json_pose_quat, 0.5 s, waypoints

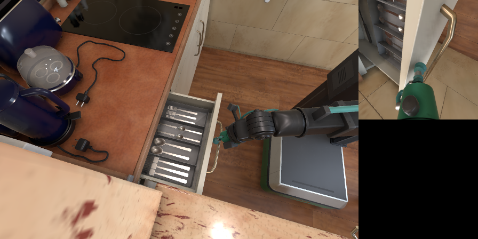R 265 -710 101, 11 -51 -85, -46 73 -50, 40. Camera 480 -772 719, -39 -12 -91, -26 96 -1
{"arm": {"position": [0.265, -0.710, 0.101], "rotation": [0.015, 0.245, -0.930, 0.273], "gripper": 0.040}}

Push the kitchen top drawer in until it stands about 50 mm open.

{"arm": {"position": [0.265, -0.802, 0.101], "rotation": [0.021, 0.244, -0.925, 0.292]}}
